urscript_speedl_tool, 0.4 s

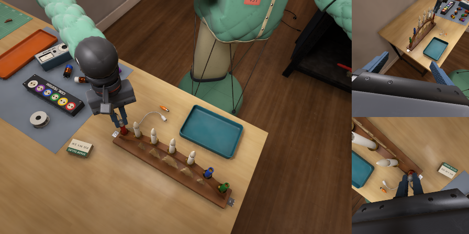R -125 537 285, 11 97 -23, -91 1 -42, 13. L 438 345 188, -75 63 -21, -3 28 96, 110. Camera 680, 6 87 49, 100 -7 0

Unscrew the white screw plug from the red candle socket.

speedl(in_tool([0.001, 0.000, 0.000, 0.32, 0.00, -1.22]), a=5) # right
rq_move(232) # right
speedl(in_tool([0.001, 0.000, 0.002, 0.00, 0.00, 0.00]), a=5) # left
rq_move(0) # left
